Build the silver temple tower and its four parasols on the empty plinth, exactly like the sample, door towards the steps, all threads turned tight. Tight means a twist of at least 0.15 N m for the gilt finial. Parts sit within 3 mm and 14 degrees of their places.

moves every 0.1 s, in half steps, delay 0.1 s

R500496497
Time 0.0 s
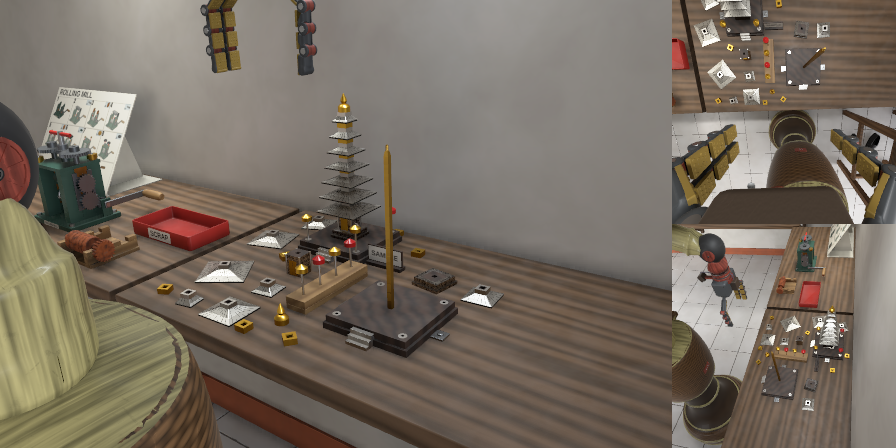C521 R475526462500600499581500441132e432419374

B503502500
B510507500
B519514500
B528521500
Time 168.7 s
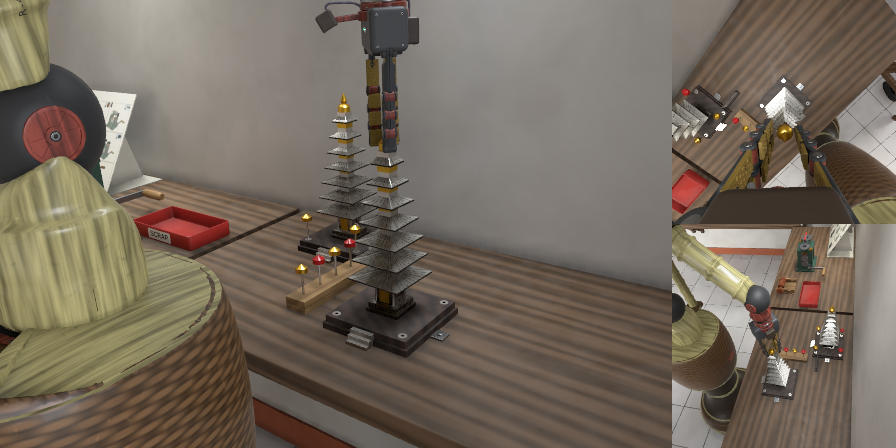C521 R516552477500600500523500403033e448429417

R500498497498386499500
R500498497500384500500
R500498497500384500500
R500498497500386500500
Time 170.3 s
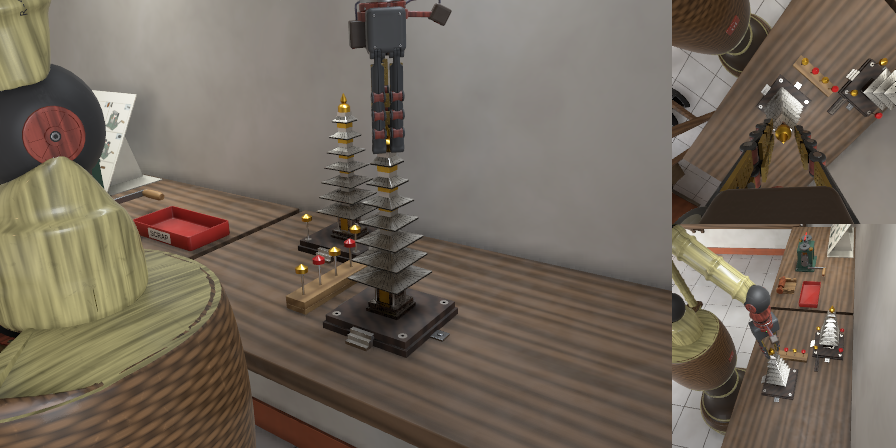C521 R516553477500600500492500600032e448429417

R500496497500606500500
R498496499500614500500
R498496499500616500500
R498496499502616501500
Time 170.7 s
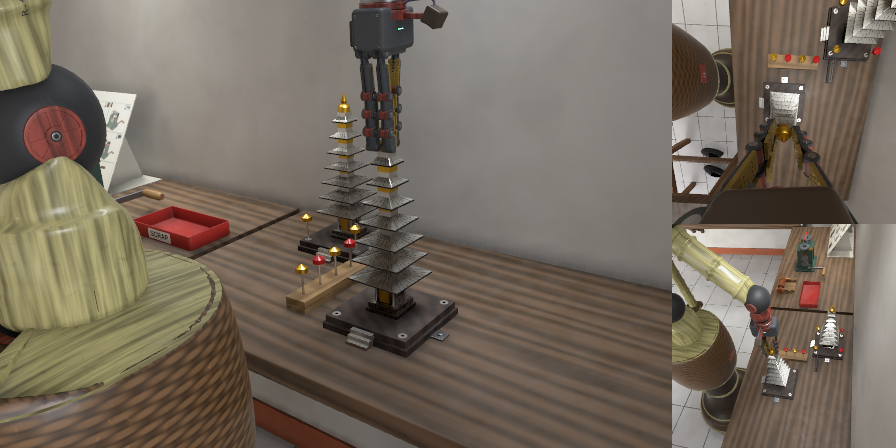C521 R516553477500600500561500579023e449429417

R498496499502616501490
R498496499500614500500
R498496499500614500500
R498496499502614501500
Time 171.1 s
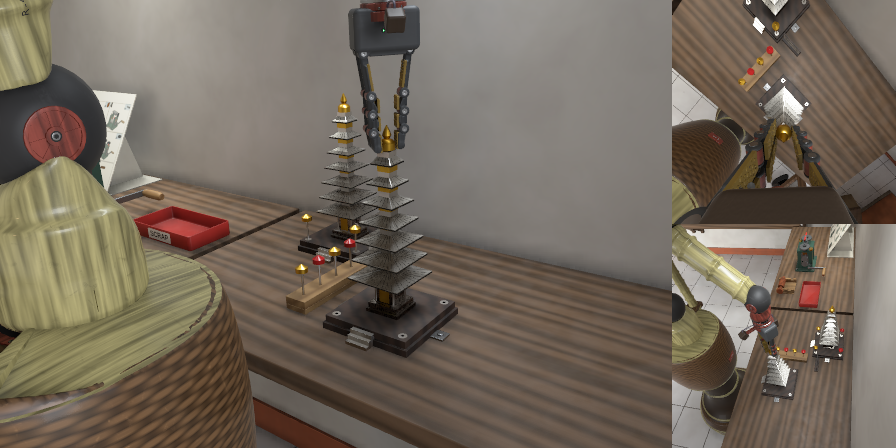C521 R516553477500600499600500498023e449429418

R498496499503616500500
R497496500503616500500
R497496500502614501500
R497496500502614501500
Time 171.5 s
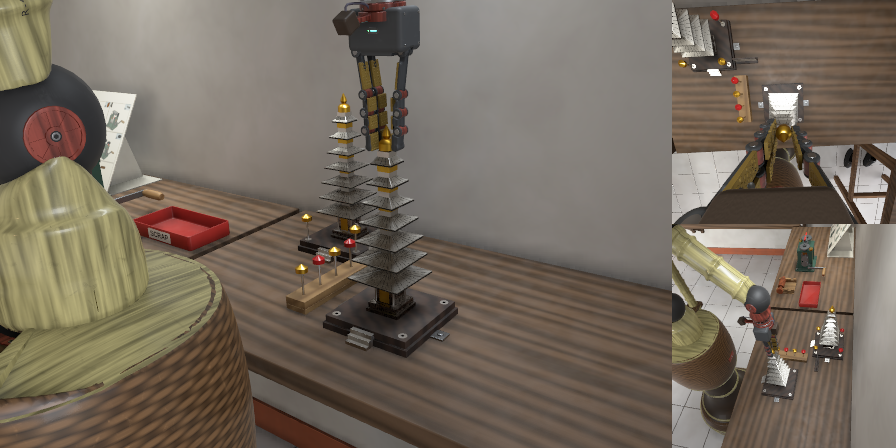C521 R516553477501600500573499432023e448429417

R497496500502616501500
R497496500503616500500
R497496500503614500500
R497496500503614500500
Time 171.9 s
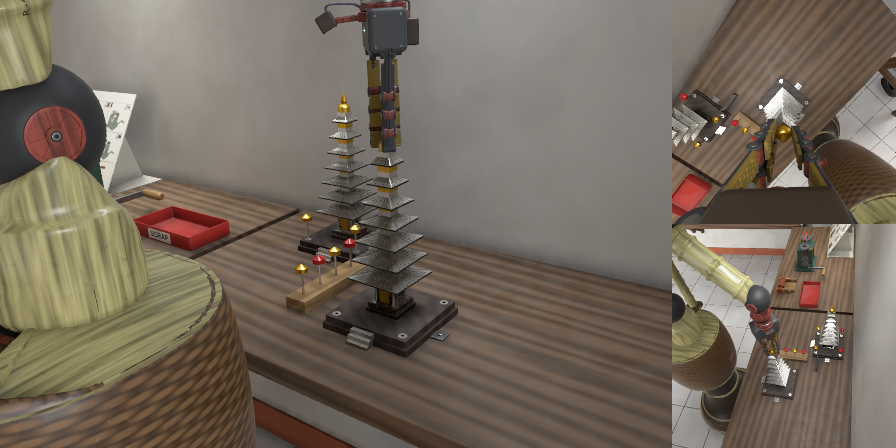C521 R516553477501600499499499400023e449429418

R497496500503614500500
R499496502503616500500
R499496502503616500500
R499496502503614500500
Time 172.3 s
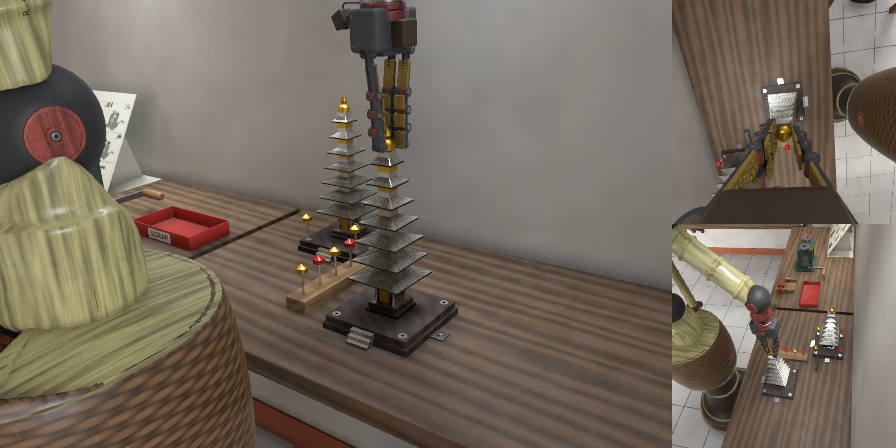C521 R516553477500600499425499433023e449429418

R499496502503614500500
R499496502503616500500
R500496500501616498500
R500496500501614498510
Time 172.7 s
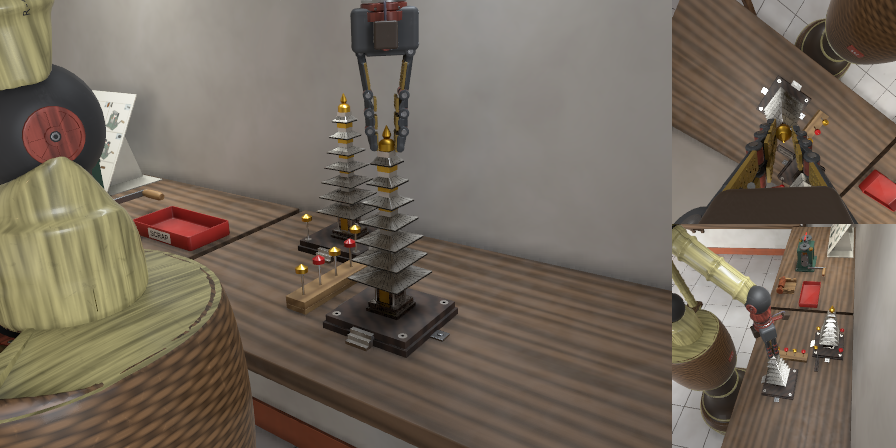C521 R516553477499600500402499520023e449429418

R500496500501586498500
R500496500501548498500
R500496500501518498500
hold
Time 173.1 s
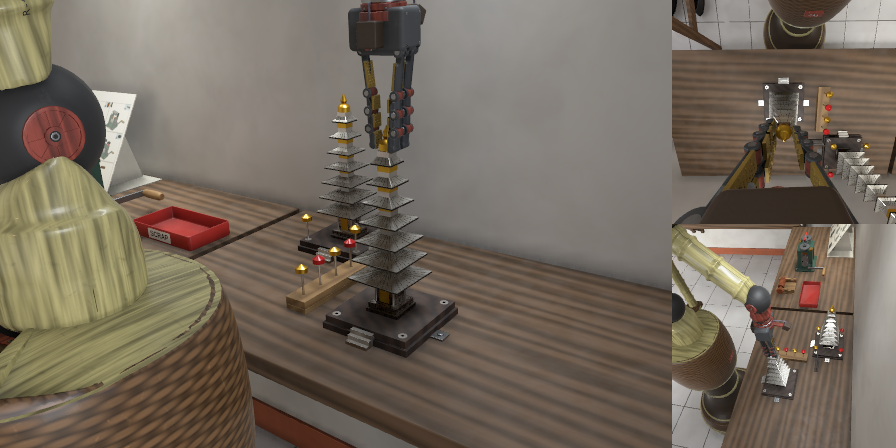C521 R516553477500600500419500558029e449428418

hold
hold
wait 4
R498496496
hold
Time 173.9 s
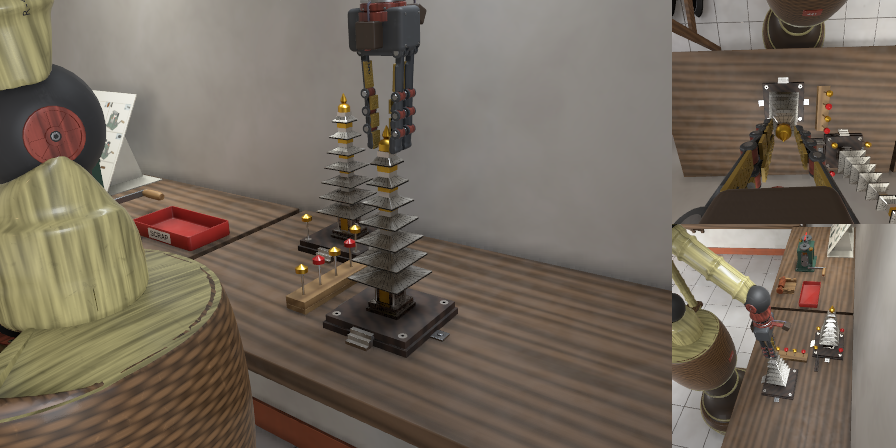C521 R516553477500600500419500558033e449428417

hold
hold
R498498499500454500500
R498498499498408499500
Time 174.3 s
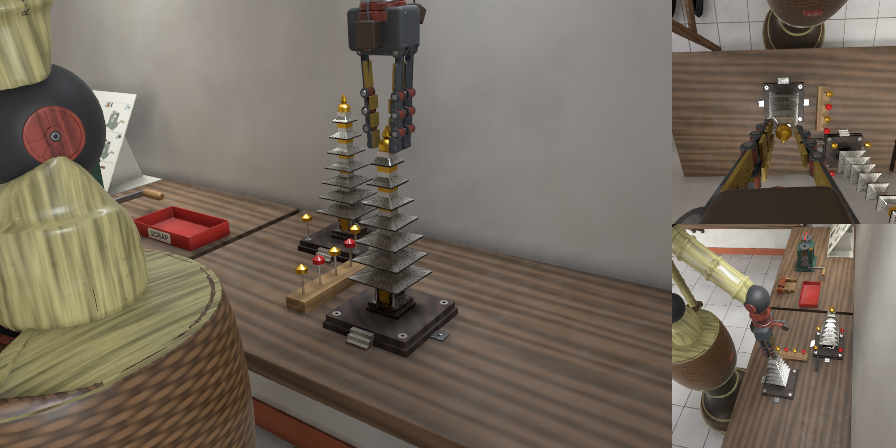C521 R516553477500600500417500556033e449428417

R498498499498386499500
R500496497500386500500
R498496496500386500500
R498498496500386500500
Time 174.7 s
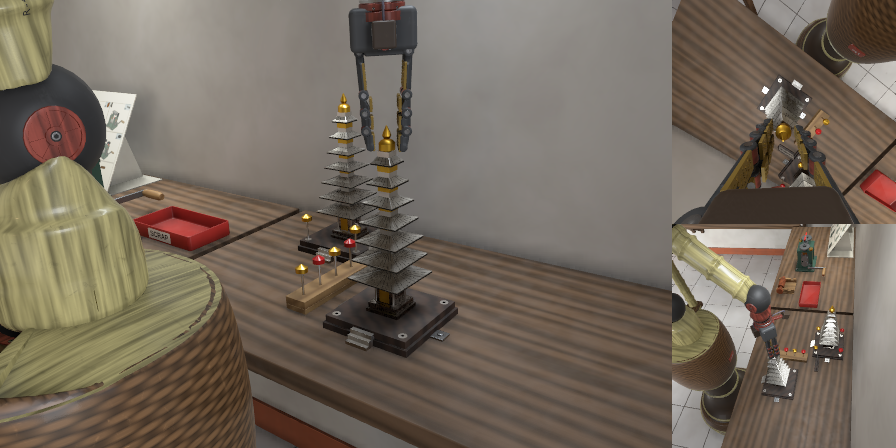C521 R516553477500600500401500490033e449428417

R500498497500386500500
R501496498500386500500
R500496497498386499500
R498498499498386499500
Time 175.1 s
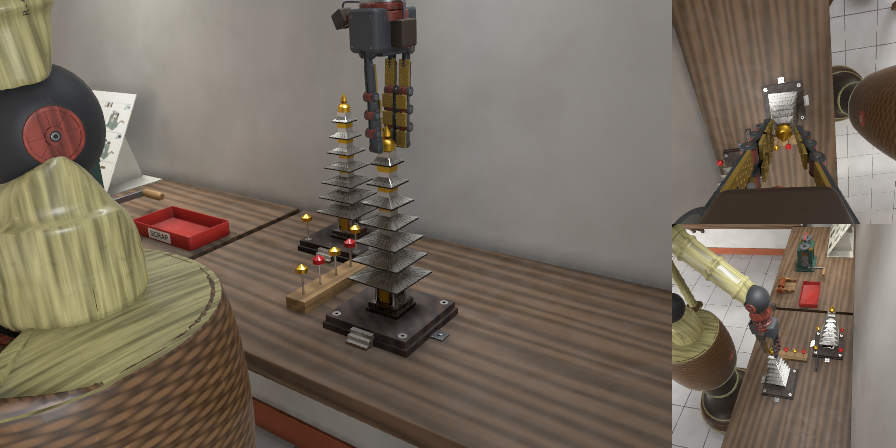C521 R516552477500600500449500414033e449428417

R498498499500386500500
R500496497500384500500
R500496497500384500500
R500496497498386499500
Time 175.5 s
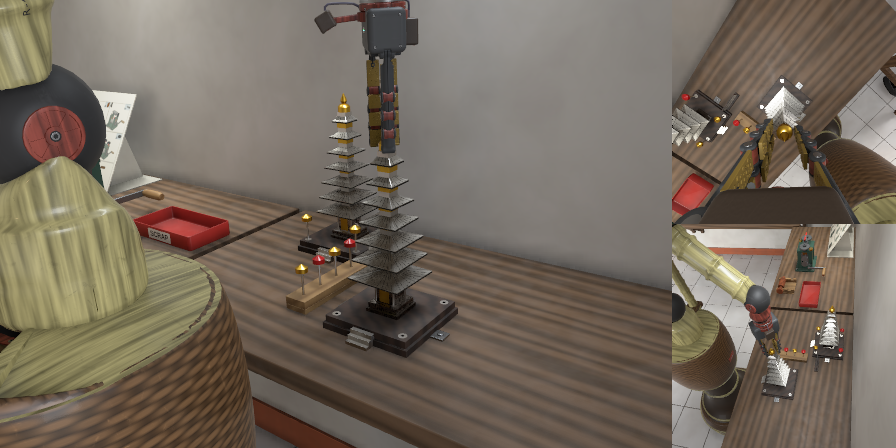C521 R516553477500600500519500402033e449428417

R498498499498386499500
R498498499500386500500
R500498497500386500500
R500496497500386500500
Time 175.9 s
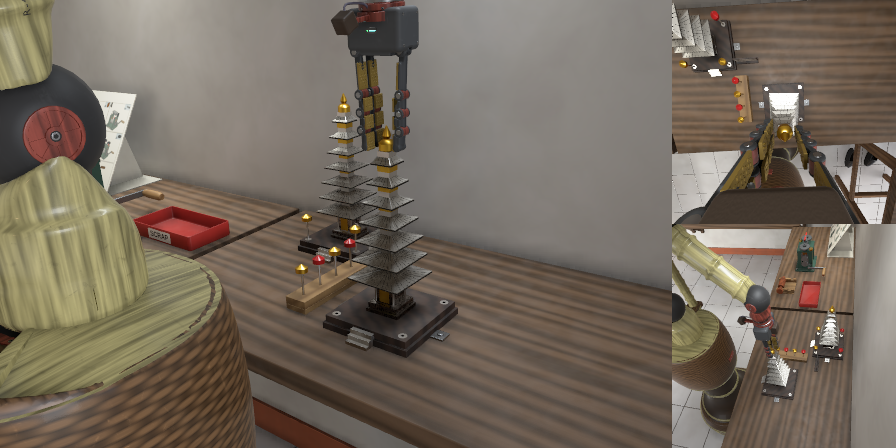C521 R516553477500600500585500447033e449428417

R500496497498386499500
R498496499498386499500
R498498499500386500500
R500498497500386500500
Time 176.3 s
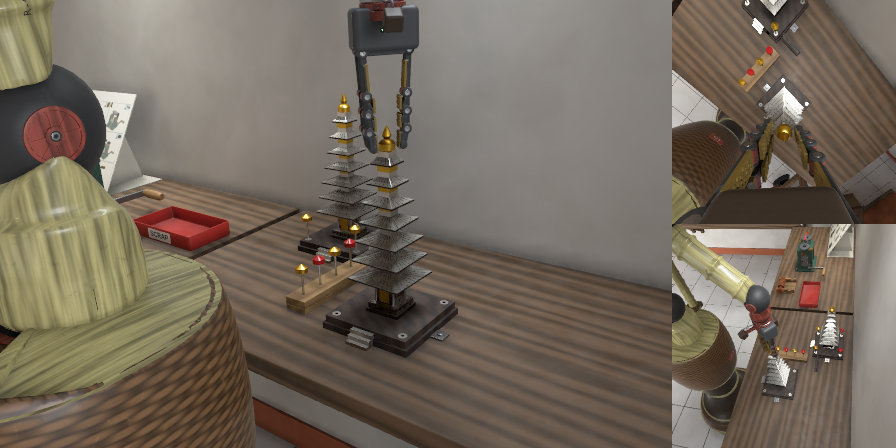C521 R516552477500600500596500527033e449428418

R500498497500386500500
R500496497500384500500
R498496499500384500500
R498498499501386498500
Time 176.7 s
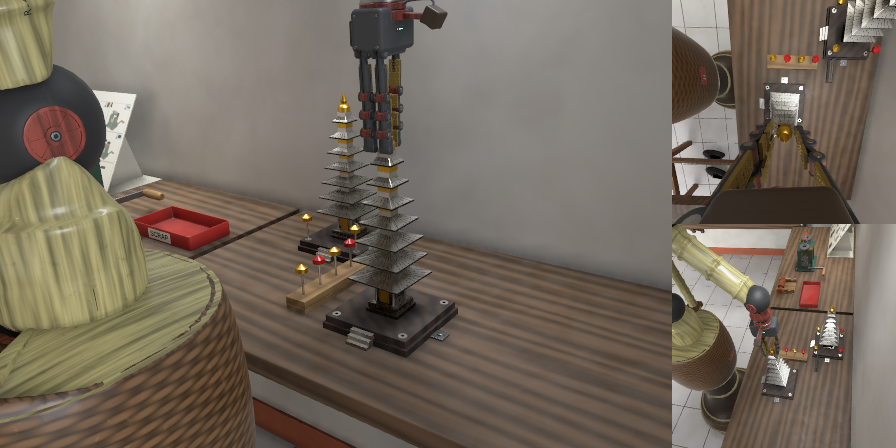C521 R516553477500600500545500589033e449428418

R498498499501386498500
R500498497498392499484
R500496497498426499500
hold
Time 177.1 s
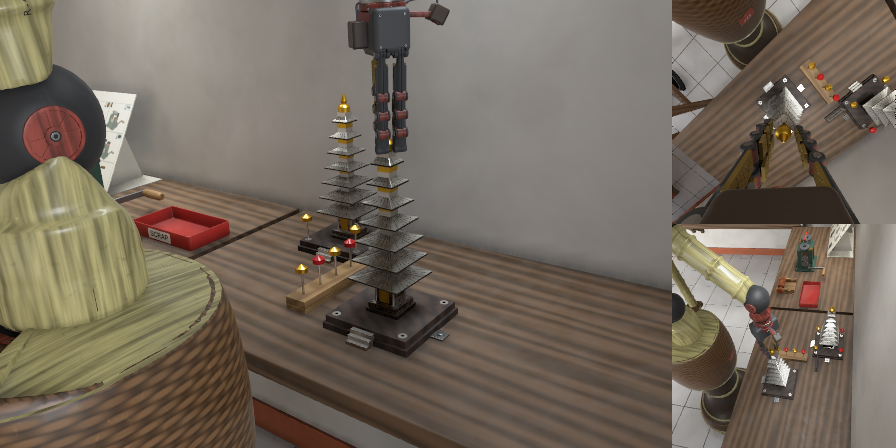C521 R516553477500600500466500594033e449428418

R500496497502534501500
R500498497502586501500
R500498497500610500500
R498498499500614500500
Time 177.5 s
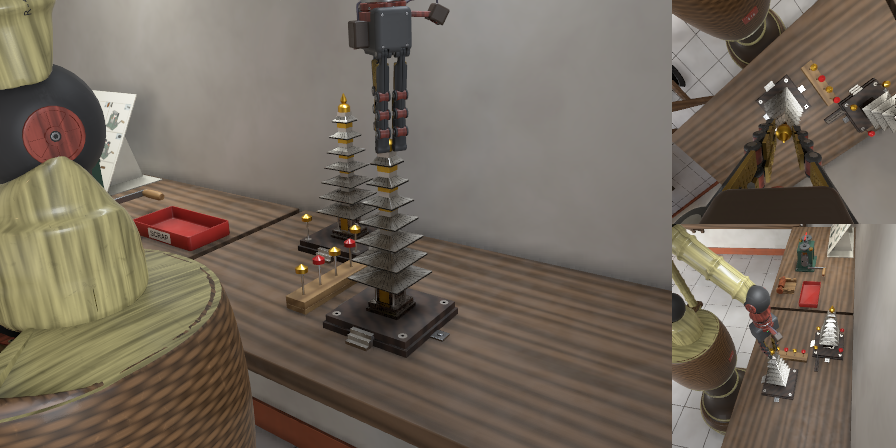C521 R516553477500600500491500600024e449428418

R498498499500614500500
R497498497500614500500
R497498497502614501490
R497498497502616501500
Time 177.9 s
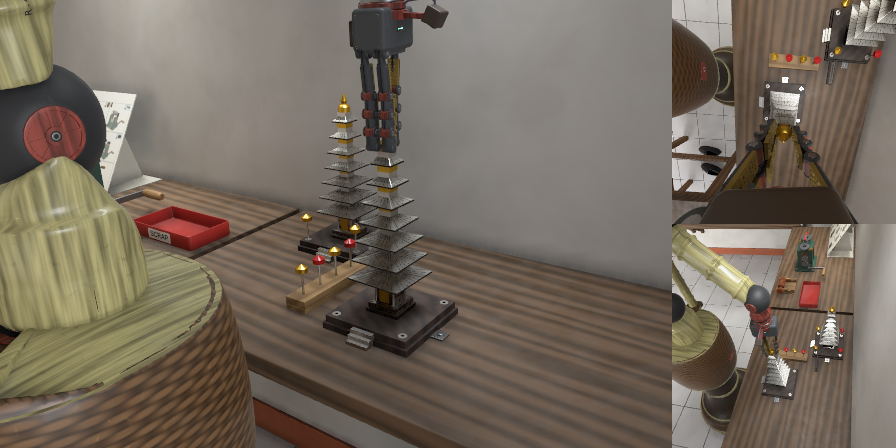C521 R516553477500600500559500581023e449428418

R497498497502616501500
R497498497500614500500
R497498497502614501500
R497498497502614501500
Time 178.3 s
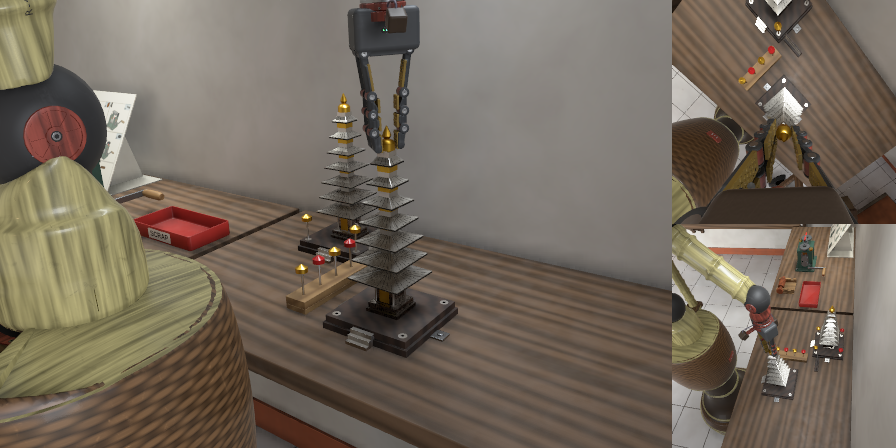C521 R516553477501600500600499501023e449428418

R497498497502614501500
R497498497502614501500
R497498497502616501500
R496498499502616501500
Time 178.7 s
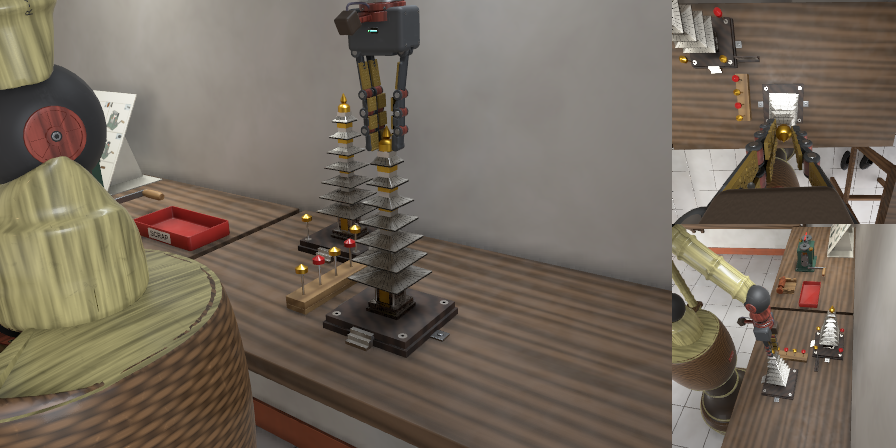C521 R516553477501600500576499434023e449428418

R496498499502614501500
R496498499502614501500
R497498500502614501500
R497498500503614500500
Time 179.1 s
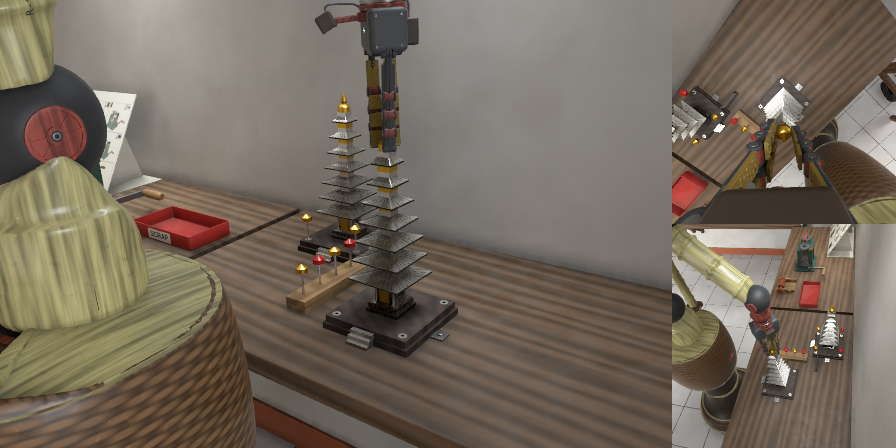C521 R516553477501600499492499400023e449428418

R498498499503614500500
R498498499503616500500
R498498499503616500500
R498498499503614500500
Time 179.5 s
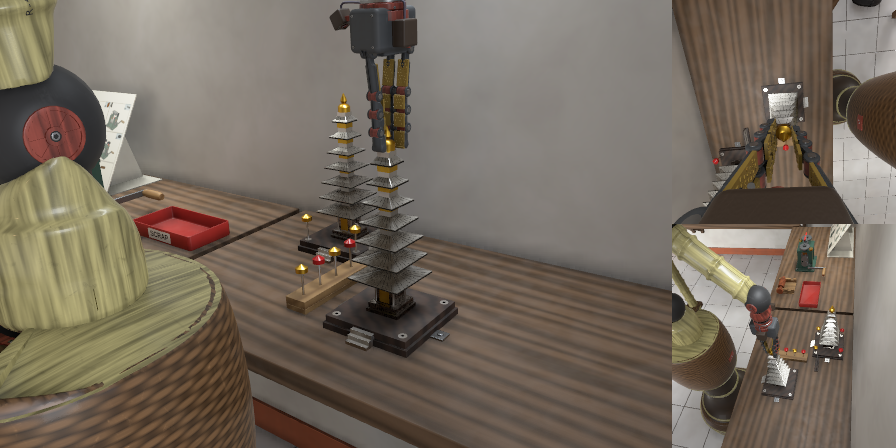C521 R516553477500600499428499430023e449428418

R498498499503614500500
R498498499501614498500
R498498499501614498500
R498498499501608498510
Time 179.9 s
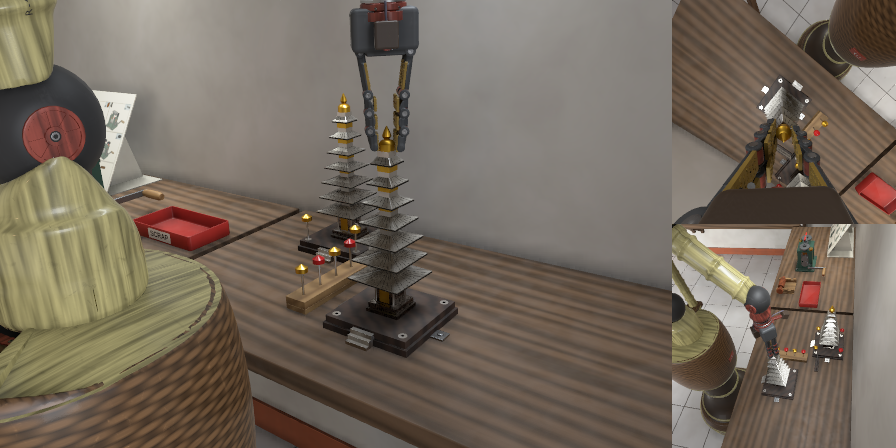C521 R516553477500600500400500506023e449428418

R498498499500576500500
R498498499500538500500
hold
hold
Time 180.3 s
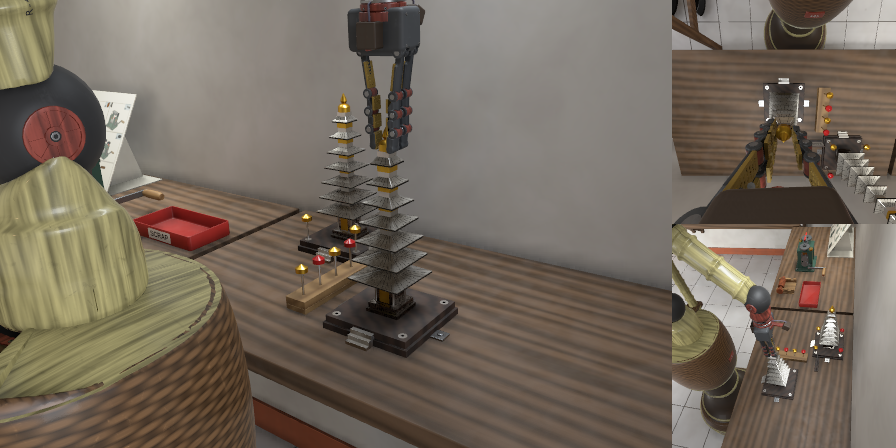C521 R516553477500600500419500558023e449428418

hold
hold
R500496497
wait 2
R500496497500454500500
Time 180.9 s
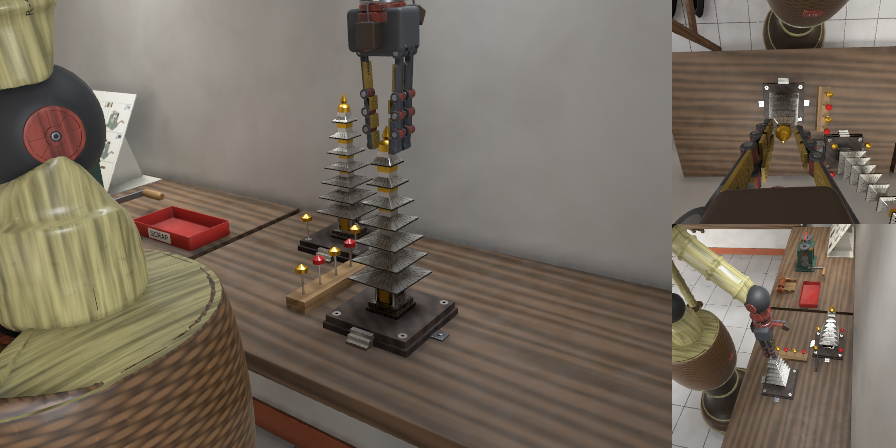C521 R516553477500600500419500558033e449428418

R500496497500408500500
R498498499500388500500
R498498499500386500500
R498498499500386500500
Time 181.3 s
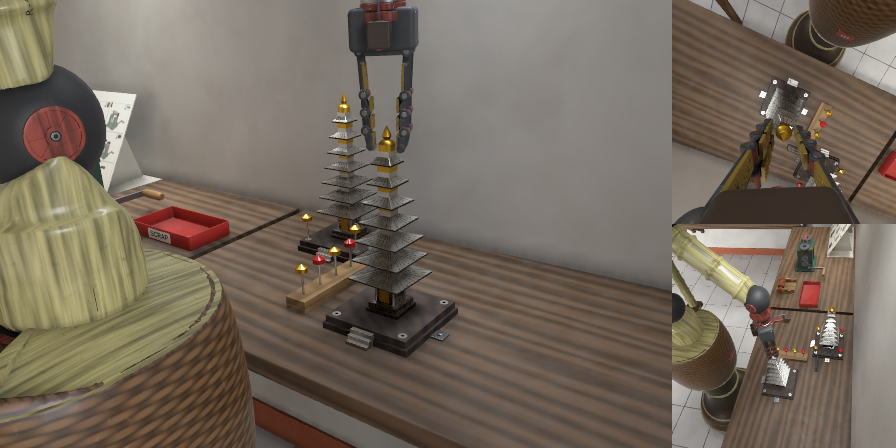C521 R516553477500600500400500500033e449428418

R500496497500386500500
R500496497500386500500
R500496497501386498500
R500498497501386498500
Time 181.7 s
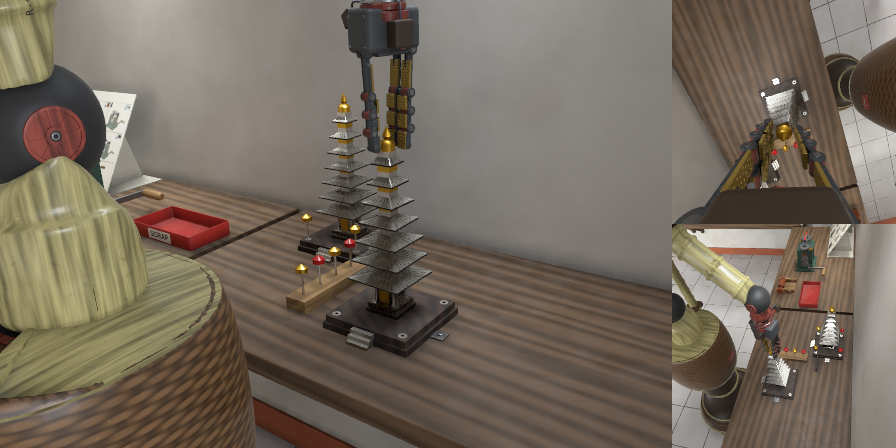C521 R516553477500600500425500434033e449428418

R498498496498384499500
R497498497498384499500
R498498499498386499500
R500496497500386500500
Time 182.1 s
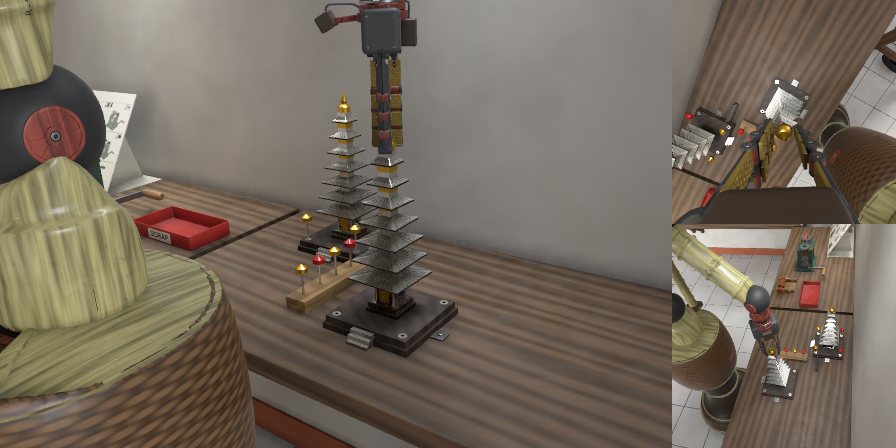C521 R516553477500600500509500400033e449427418

R500496497500386500500
R500496497500386500500
R498498499498386499500
R498498499498386499500
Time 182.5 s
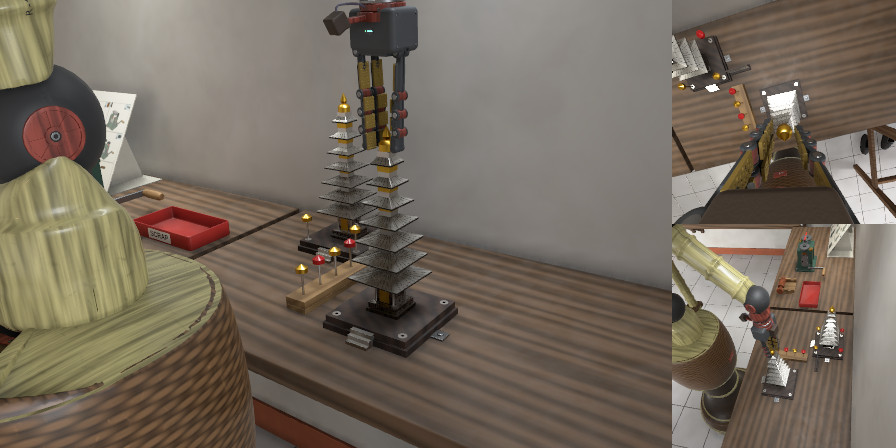C521 R516553477500600500572500431033e449427418

R498498499498386499500
R500496497500386500500
R500496497500384500500
R500496497500384500500
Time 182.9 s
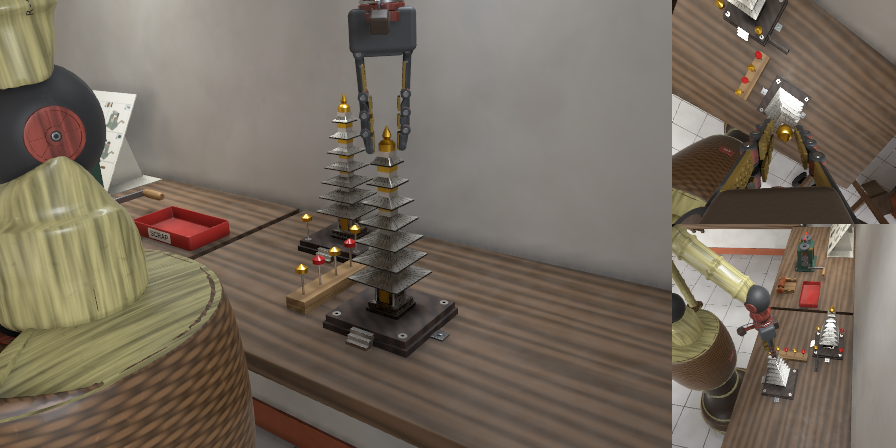C521 R516553477500600500600500506033e449427418

R500498497498386499500
R500498497498386499500
R498498499500386500500
R498496499500386500500
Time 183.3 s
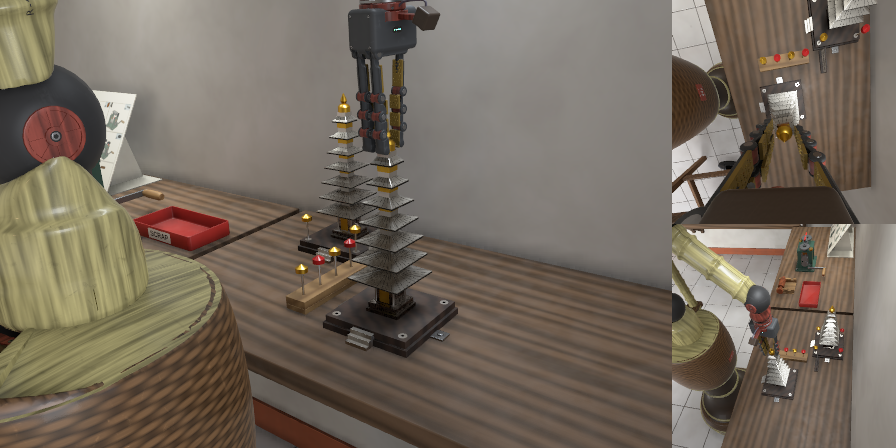C521 R516553477500600500554500584033e449427418

R500496497500386500500
R500496497500386500500
R500498497500392500484
R498498499500426500500
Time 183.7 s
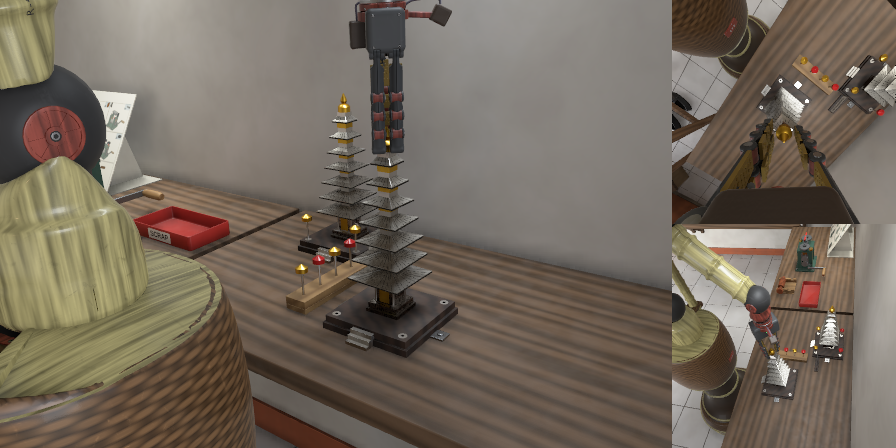C521 R516553477500600500485500599033e449427418

hold
R498496499501534498500
R500496497501584498500
R498496499502610501500
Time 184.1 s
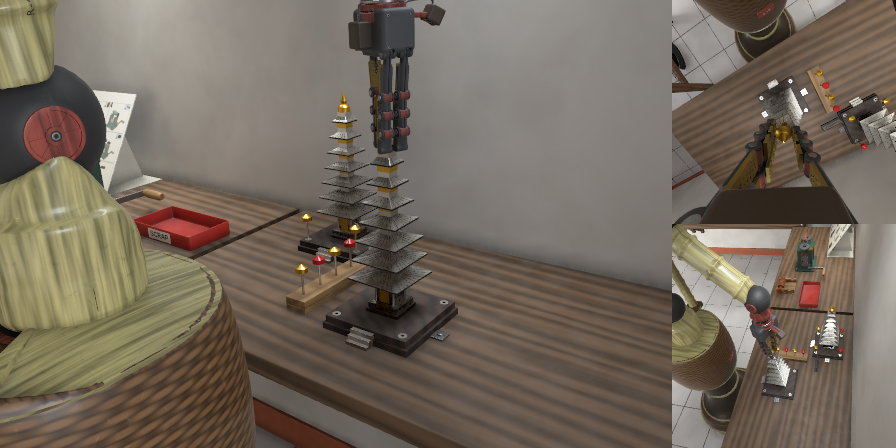C521 R516553477500600500463500593024e449427418

R500496497502614501500
R500496497500616500500
R498496499500616500490
R497496497502614501500
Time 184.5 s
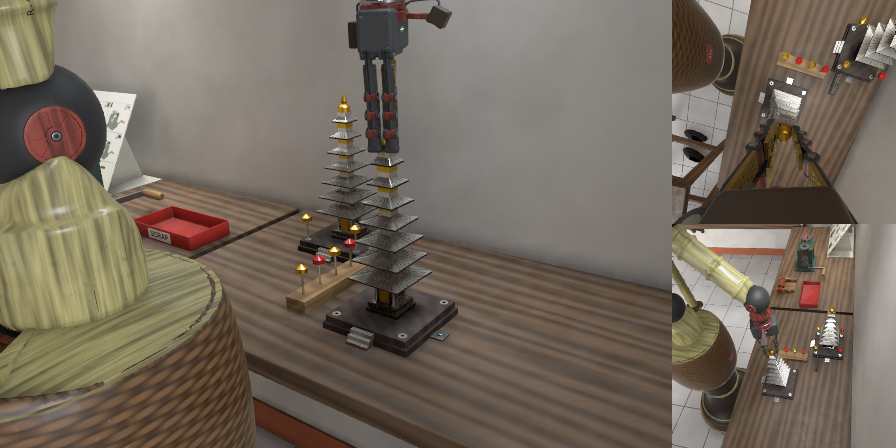C521 R516553477500600500541500591023e449427418

R497496497502614501500
R497496497502614501500
R497496497500614500500
R497496497502616501500
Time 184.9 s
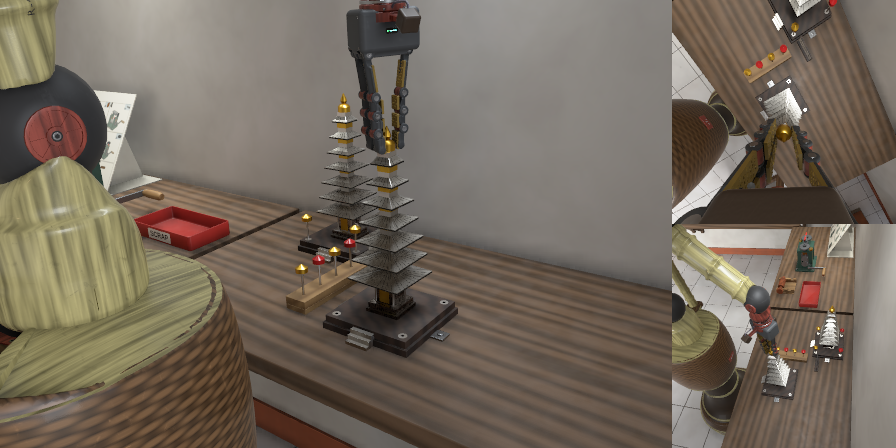C521 R516553477501600500595499531023e449427418

R497496497502616501500
R497496497502614501500
R497496497500614503500
R497496497503614503500
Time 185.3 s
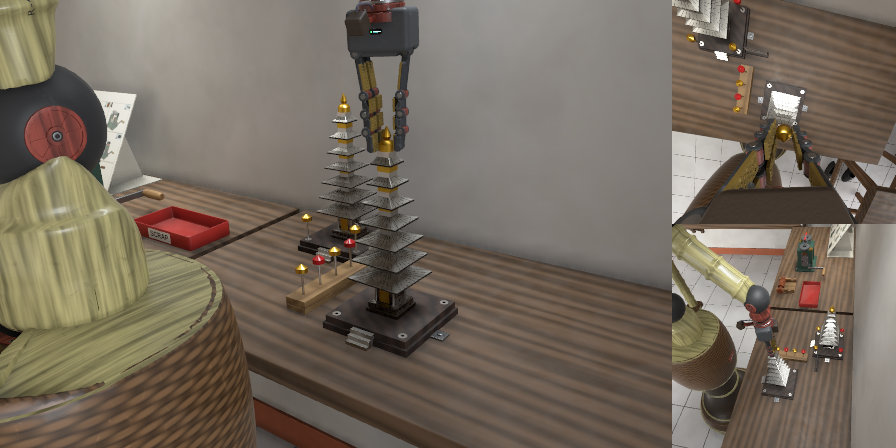C521 R516553477501600500582499443023e449427418

R497496497503614503500
R496496499502614501500
R497496500502616501500
R497496500502616501500
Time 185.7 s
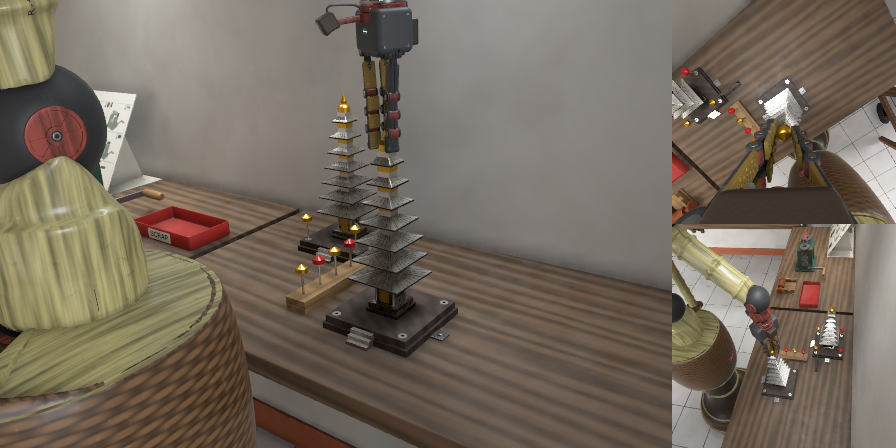C521 R516553477501600500524499403023e449427418

R497496500502614501500
R498496499503614500500
R498496499503614500500
R498496499503616500500
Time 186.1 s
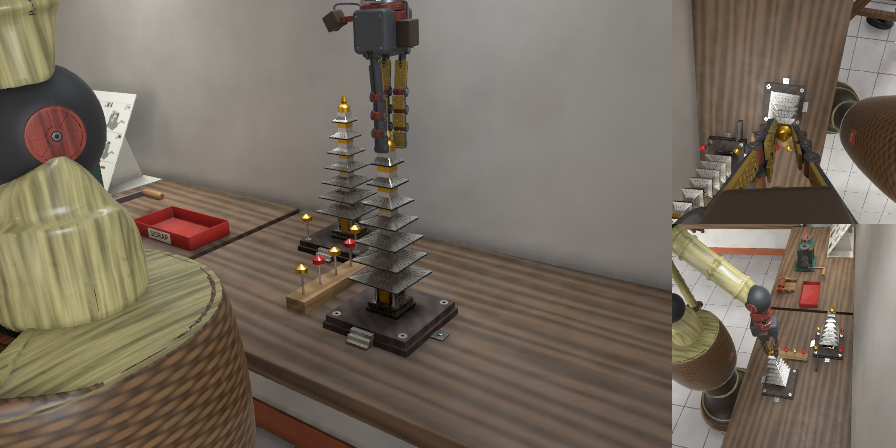C521 R516553477500600499444499417023e449427418

R498496499503616500500
R498496499503614500500
R498496499501614498500
R498496499501614498500
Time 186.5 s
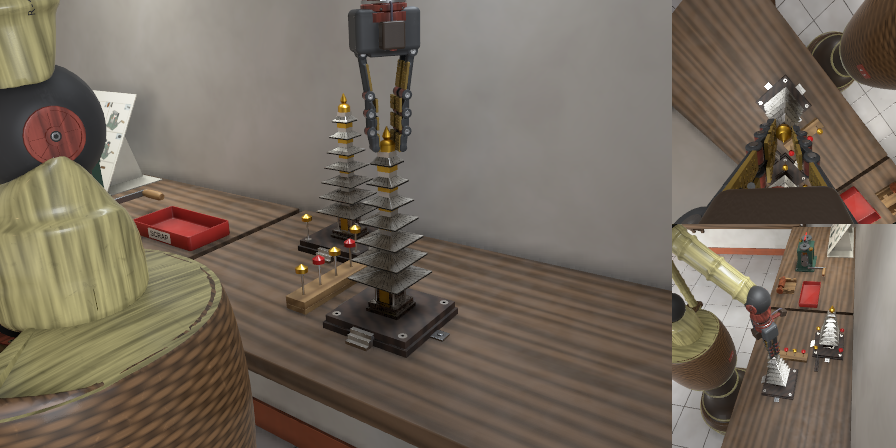C521 R516553477499600500400499495023e449427418

R498496499501608498510
R498496499501576498500
R498496499500538500500
hold
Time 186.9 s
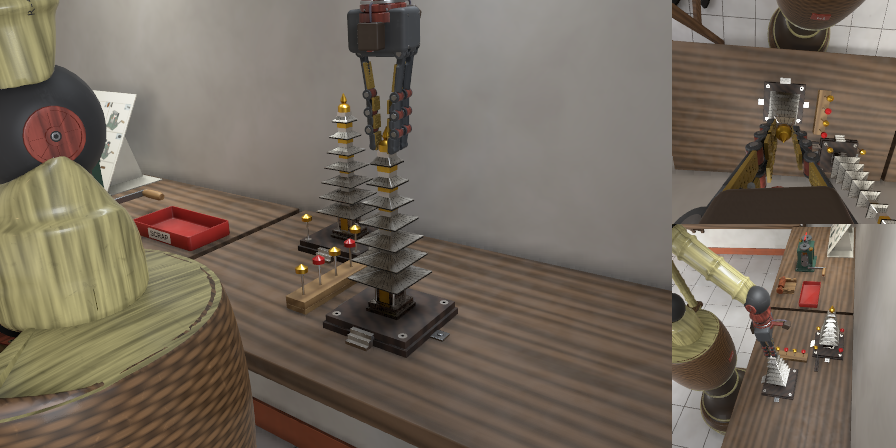C521 R516553477500600500416500554023e449427418

Re493520496
hold
hold
hold
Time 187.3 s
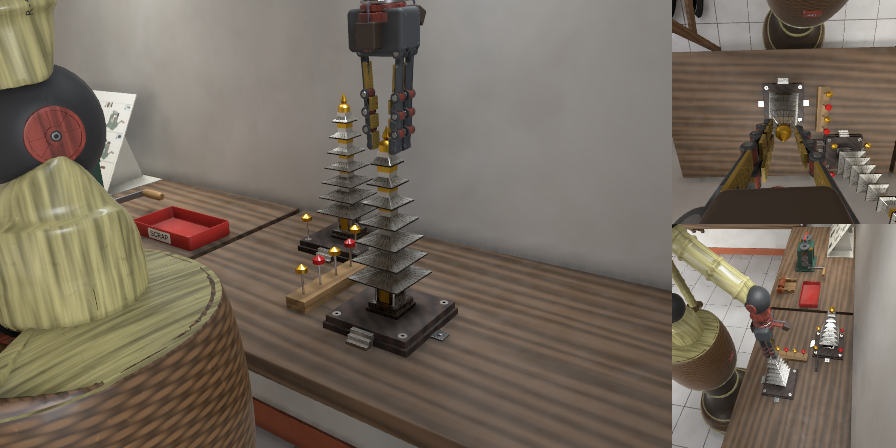C521 R516553477500600500419500558033e449428418

hold
R500498497500456500500
R500498497500410500500
R500498497500386497500
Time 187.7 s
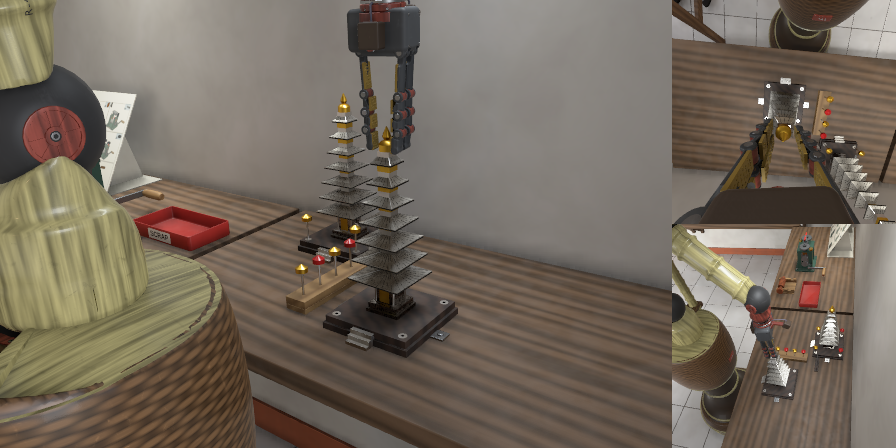C521 R516553477500600500408500540033e449428418

R498498499500386497500
R497496497500386500500
R500496497499386502500
R500498497500386500500
